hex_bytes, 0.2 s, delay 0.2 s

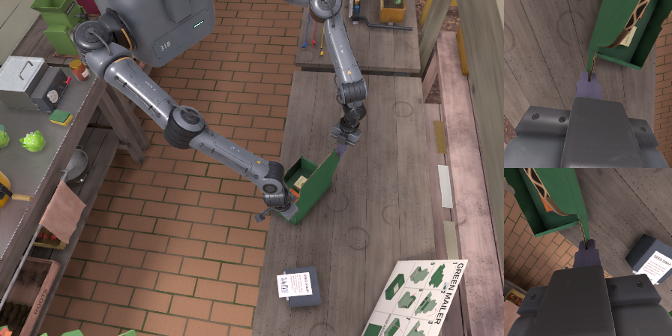R 19 1214 570, 18 97 18, 67 1 -74, 2. L 228 1214 809, -15 97 -21, -83 -1 56, 2. Base. Camera 1408, -8 85 53, 100 9 0

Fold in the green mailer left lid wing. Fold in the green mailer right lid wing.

8067A58007688129A7FFF80285D80288E80C655FF8800800800
